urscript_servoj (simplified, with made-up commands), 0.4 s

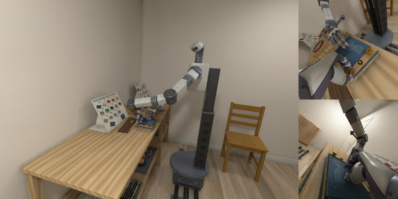R joints 40 -9 -89 49 1 17 40, 430 312 49, 13 66 -74, 14 73 67, 8, tips 15 38 122, 24 61 125, 7 61 125, -10 40 66, -21 39 59. L joints 36 48 -35 51 93 -91 -115, 486 436 56, 1 0 -100, 20 98 0, 15, tips 16 -30 125, 24 -59 125, 5 -61 125, -10 -42 56, -22 -42 51. Torso joints 798. Base. Camera 41 1583 590, 29 -93 -25, -95 -31 5
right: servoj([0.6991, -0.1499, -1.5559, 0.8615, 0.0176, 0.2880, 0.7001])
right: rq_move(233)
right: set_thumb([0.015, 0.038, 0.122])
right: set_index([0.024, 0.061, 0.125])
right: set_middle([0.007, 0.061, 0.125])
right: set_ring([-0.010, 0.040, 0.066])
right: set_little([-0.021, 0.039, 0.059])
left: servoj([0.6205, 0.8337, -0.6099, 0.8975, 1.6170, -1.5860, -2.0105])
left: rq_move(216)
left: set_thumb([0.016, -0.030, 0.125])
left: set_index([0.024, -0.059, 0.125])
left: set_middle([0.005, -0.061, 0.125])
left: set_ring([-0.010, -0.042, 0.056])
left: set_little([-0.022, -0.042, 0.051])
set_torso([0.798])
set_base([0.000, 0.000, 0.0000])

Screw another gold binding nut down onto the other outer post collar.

right: servoj([0.6906, -0.1683, -1.5604, 0.8067, 0.0134, 0.3057, 0.6945])
right: rq_move(143)
right: set_thumb([0.013, 0.004, 0.125])
right: set_index([0.024, 0.062, 0.125])
right: set_little([-0.021, 0.040, 0.059])
left: servoj([0.8673, 0.6854, -0.8813, 0.6544, 1.4033, -1.8465, -2.6301])
left: rq_move(200)
left: set_thumb([0.016, -0.027, 0.125])
left: set_index([0.024, -0.062, 0.125])
left: set_middle([0.005, -0.065, 0.125])
left: set_ring([-0.011, -0.042, 0.057])
left: set_little([-0.021, -0.041, 0.052])
set_base([0.000, 0.000, -0.0002])
